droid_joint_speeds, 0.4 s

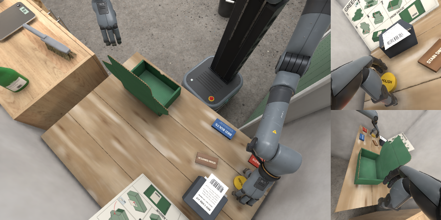R joints 64 74 -67 100 105 -49 -32, 611 -218 208, 5 -4 -100, 44 90 -1, 40, tips 17 19 123, 26 75 125, 6 75 125, -15 75 121. L joints 19 22 21 69 13 -58 1, 595 540 18, -1 0 -100, -93 -36 1, 80, tips 17 1 123, 28 -95 125, 6 -95 125, -17 -95 121. Torso joints 710. Base. Camera 783 318 754, -20 -27 -94, -76 65 -2

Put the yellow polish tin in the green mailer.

[0.00, 0.00, 0.00, 0.00, 0.00, 0.00, 0.00, 0.59, 0.000, 0.000, 0.000, 0.000, 0.000, 0.000, 0.000, 0.000, 0.000, 0.000, 0.000, 0.000, 0.01, 0.00, 0.00, -0.03, 0.00, 0.02, 0.00, 0.17, 0.000, 0.000, 0.000, 0.000, 0.000, 0.000, 0.000, 0.000, 0.000, 0.000, 0.000, 0.000, 0.000, 0.000, 0.000, 0.000]
